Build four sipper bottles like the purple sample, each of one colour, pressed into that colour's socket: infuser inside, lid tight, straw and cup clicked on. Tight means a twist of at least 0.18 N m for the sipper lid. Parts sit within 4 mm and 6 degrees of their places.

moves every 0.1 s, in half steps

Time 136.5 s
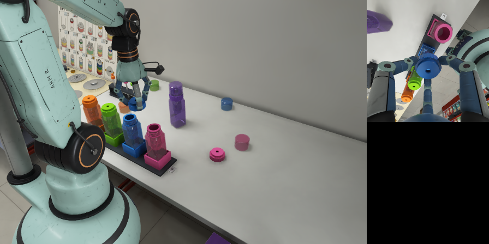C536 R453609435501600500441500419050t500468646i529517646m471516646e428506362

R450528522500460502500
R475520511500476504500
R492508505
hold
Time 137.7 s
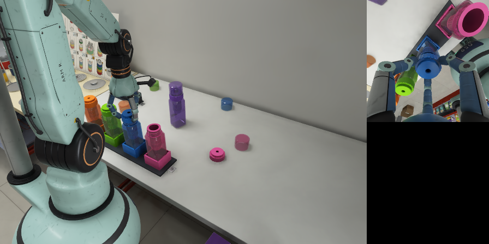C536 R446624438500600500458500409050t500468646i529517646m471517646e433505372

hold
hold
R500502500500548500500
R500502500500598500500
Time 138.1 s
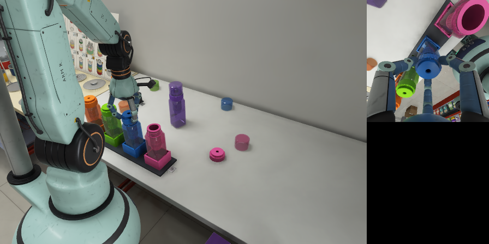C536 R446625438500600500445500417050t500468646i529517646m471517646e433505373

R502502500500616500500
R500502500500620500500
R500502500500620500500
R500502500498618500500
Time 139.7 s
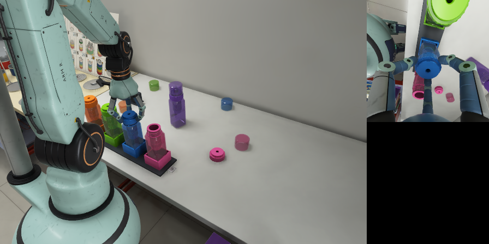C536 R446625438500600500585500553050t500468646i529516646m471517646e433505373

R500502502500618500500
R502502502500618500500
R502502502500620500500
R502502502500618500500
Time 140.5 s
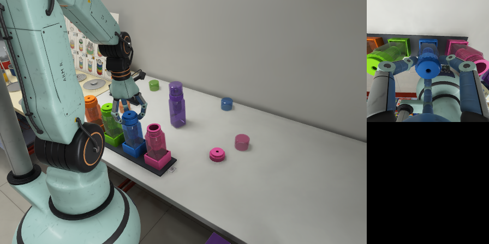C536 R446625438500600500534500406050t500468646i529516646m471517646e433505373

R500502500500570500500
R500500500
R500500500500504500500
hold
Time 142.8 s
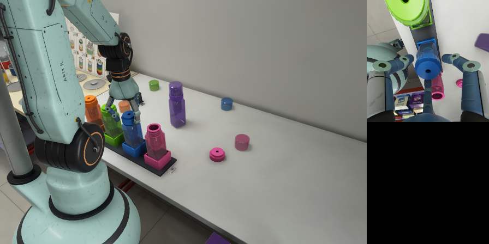C536 R446626438500600500596500529066t500459646i536520646m465520646e433505374

R502500500500384500500
R502500500500382500500
R500500500500380500500
R500500500500382500500
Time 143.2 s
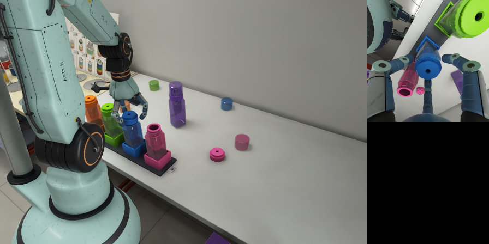C536 R446626438500600500538500593066t500459646i536520646m465520646e433505374

R502500500500384500500
R502500500500380500500
R500500500500380500500
R500500500500382500500
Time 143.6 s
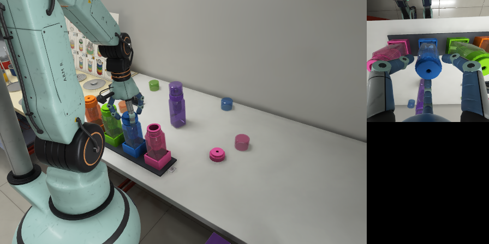C536 R446626438500600500451500587066t500459646i536520646m465520646e433505373

R500500502500382500500
R500500502500380500500
R500500502500382500500
R500500500500380500500
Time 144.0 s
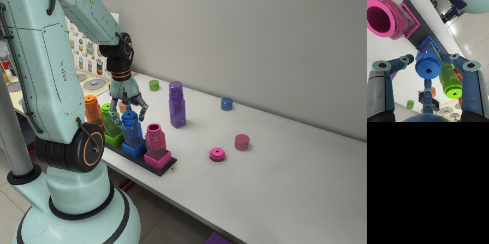C536 R446626438500600500401500516066t500459646i536520646m465520646e433505374

R500500500500382500500
R500500500500382500500
R500500500502382500500
R500500500502382500500
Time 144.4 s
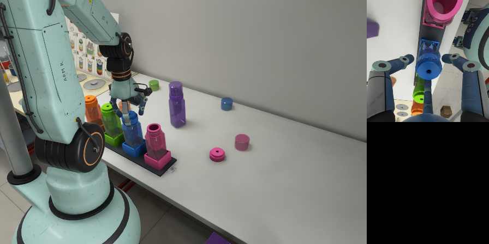C536 R446626438500600500426500433066t500459646i536520646m465520646e433505374

R500500500500388500500
R498500500500432500500
R500500500500478500500
R500500500500496500500
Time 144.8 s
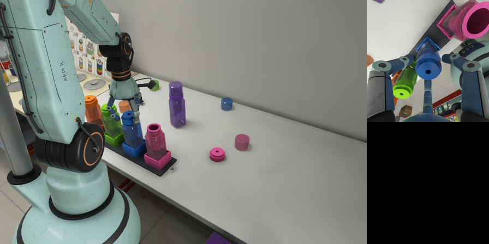C536 R446626438500600500460500408066t500459646i536520646m465520646e433505374

hold
Rt500505500i495497500m505497500
Rt500511500i490494500m510494500
Rt500511500i490494500m510494500
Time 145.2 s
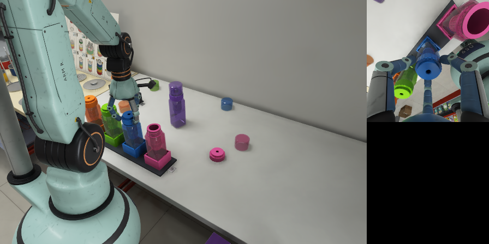C536 R446626438500600500460500408053t500467646i530517647m470517647e433505374

Rt500501500i498499500m502499500
Rt500502499i494497498m507496498
Rt500507497i487493495m513493495
R500502500500508500500t500510497i484491494m516491494
R502500500500550500500
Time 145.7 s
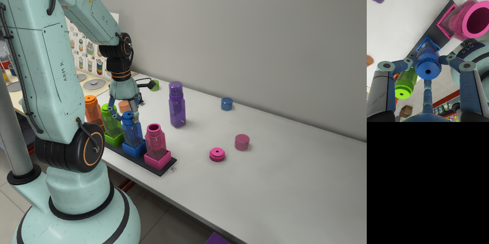C536 R446626438500600500458500409050t500468646i529516646m471516646e433505374

R502500500500594500500
R502500500500614500500
R502500500500620500500
R502500500500620500500
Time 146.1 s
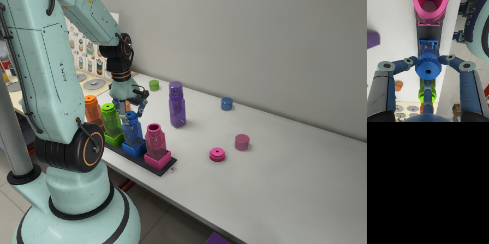C536 R446626438500600500406500467050t500468646i529516646m471517646e433505374

R502500500498618500500
R500500500498620500500
R500500500500620500500
R502500500500618500500i484494494
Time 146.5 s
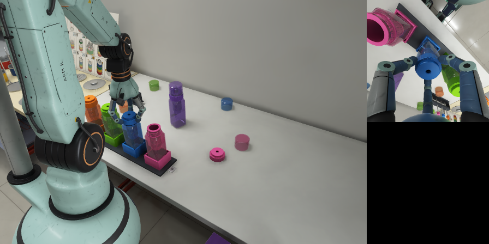C536 R446626438500600500415500553050t500468646i530516646m471517646e433505374

R502500500500618500500
R500500500500618500500
R500500500500618500500
R500500500500618502500
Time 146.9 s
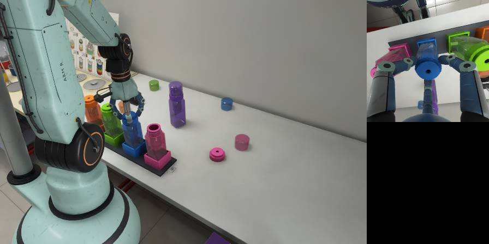C536 R446627437501600500488500599050t500468646i530516646m471516646e433505374

R500500500500618502500
R500500500500620500500
R500500502500620500500
R500500502500618500500
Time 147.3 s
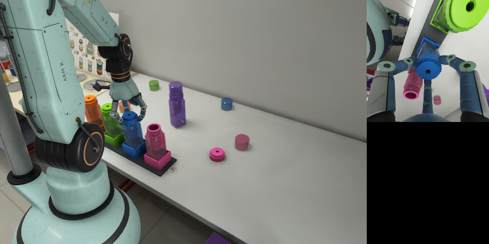C536 R446627438500600500570500571050t500468646i529516646m471516646e433505374

R500500500500618500500
R500500500500616502500
R500500500500618502500
R500500502500620500500
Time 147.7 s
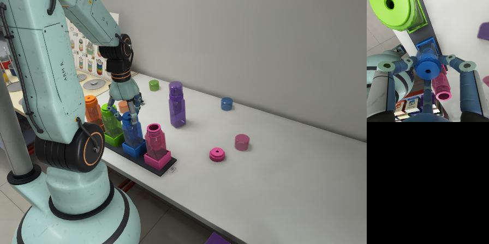C536 R446627438500600500599500489050t500468646i529516646m471516646e433505374

R500500502500618498500
R502500500500618500500
R502500500500618500500
R500500502500620500500
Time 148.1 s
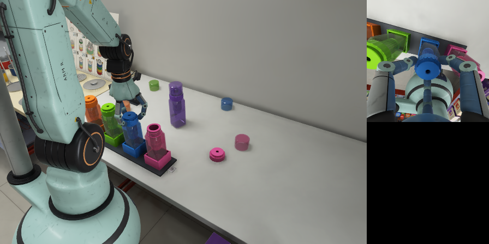C536 R446627438500600500554500416050t500468646i529516646m471516646e433505375

R500500502500610500500
R502500500500568500500
R500500500500524500500
Rt500509497i485494496m516493495
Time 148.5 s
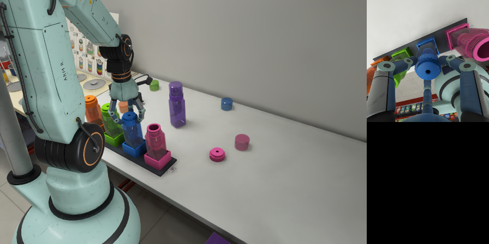C536 R446627438500600500504500400050t500468646i529516646m471516646e433505375

hold
Rt500507498i489495497m512495496
Rt500502499i496498499m504498499
Rt500499500i501500500m499500500
Rt500497500i503501500m497501500
Rt500495500i504502500m496502500
Rt500493501i505504500m495504500
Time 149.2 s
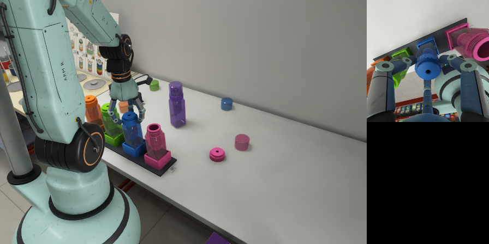C536 R446627438500600500504500400056t500465646i532518646m468517646e433505375

Ri504503500m497503500
hold
R500500500500492500500
R500500500500452500500
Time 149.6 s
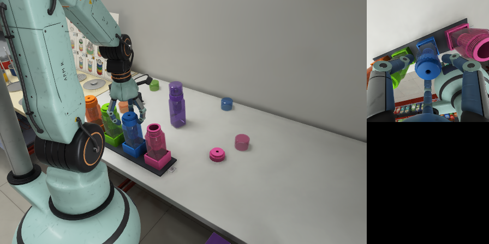C536 R446627438500600500506500400065t500459647i535520646m465520646e433505375

R500500500500410498500
R500500500500390498500
R500500500500386500500
R500500500500386500500
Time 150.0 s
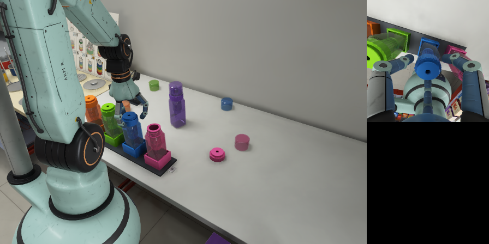C536 R446627438500600500573500432066t500459647i536520646m465520646e433505375

R500500498500386500500
R500500498500386500500
R500500500500394500500
R500500500500432500500
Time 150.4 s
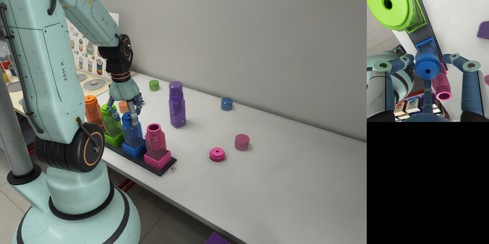C536 R446627438500600500600500509066t500459647i536520646m465520646e433505374

hold
hold
R500500500500500502500
hold
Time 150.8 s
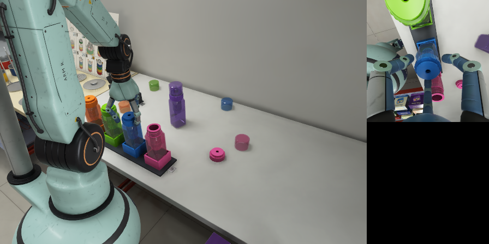C536 R446627438500600500598500520066t500459647i536520646m465520646e433505374

R500500500500500500500
hold
hold
Rt500506500i495497500m505497500
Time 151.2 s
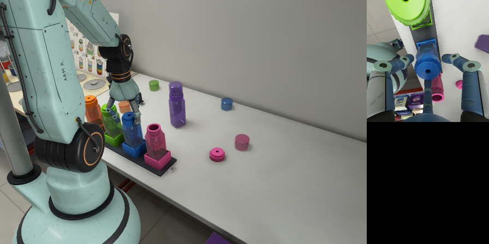C536 R446627438500600500598500520065t500459647i535520646m465520646e433505374

Rt500512500i490494500m510494500
Rt500512500m510494500
Rt500502500i498499500m502499500
Rt500506497i493496497m508495497
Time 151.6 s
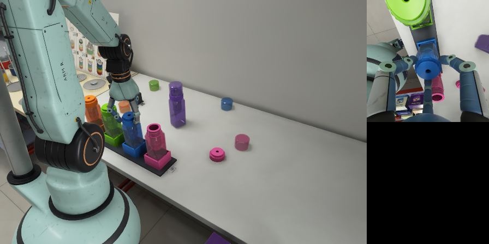C536 R446627438500600500598500520053t500466647i530517647m470517647e433505374

Rt500512495i485491494m515491494
R500500500500508500500t500515494i482490493m518489492
R500500500500548500500
R500500502500590500500
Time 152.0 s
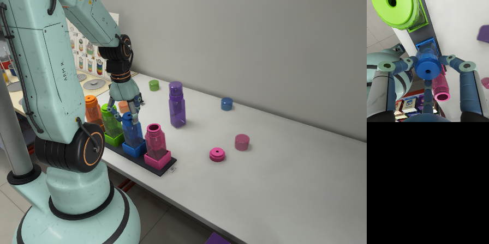C536 R446627438500600500600500495050t500467646i529516646m472517646e433505374

R500498502500610500500
R500498502500614500500
R500500502500614500500
R502498502500614500500
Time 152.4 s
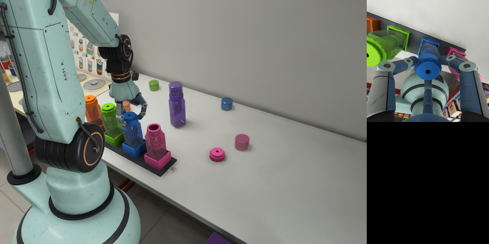C536 R446627438500600500562500421050t500468646i528516646m472517646e433505375

R502498502500614500500
R500498502500608500500
R500498502500568500500t500513496i481494494m515485493
Ri479499494m511479493
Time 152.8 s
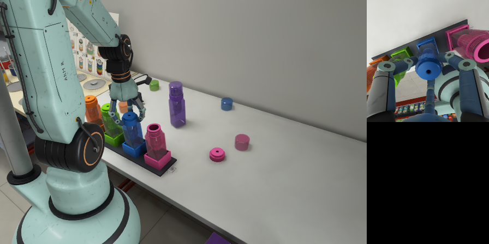C536 R446627438500600500506500400050t500468646i532510645m476524645e433505375

R502498500500506500500i477502493m510477493
Ri476503493m509476493
R500500500t500515495i474502492m512474491
R500504500t500517494i472502491m514472490
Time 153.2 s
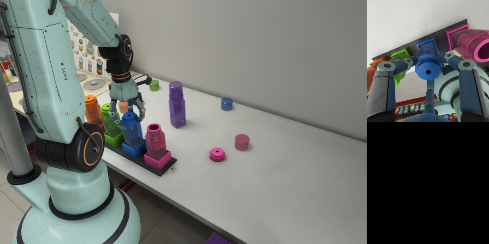C536 R446627438500600500506500400050t500468646i531510645m475522646e433505375

R500510500i471502491m514471489
R500516500i471503491m514470489
R500522500i471504491m513470489
R500522500i476493491m520482490
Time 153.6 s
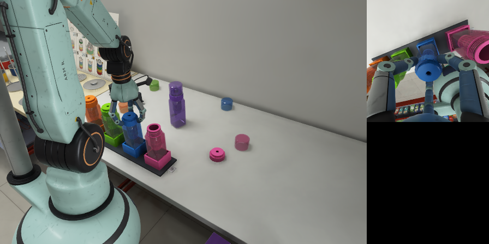C536 R446628438500600501506501400049t500469645i530511645m472521645e433505376

hold
hold
R500520498498496500500
R500522498498488500500
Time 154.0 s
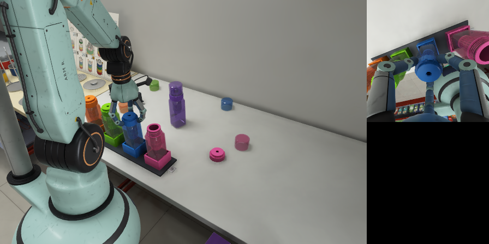C536 R446628438501600501509501400049t500469645i530511644m473522645e434506376

hold
hold
Rt500512496i483494495m516487494
Rt500504499i494498499m506495499
Rt500499500i501500500m499500500
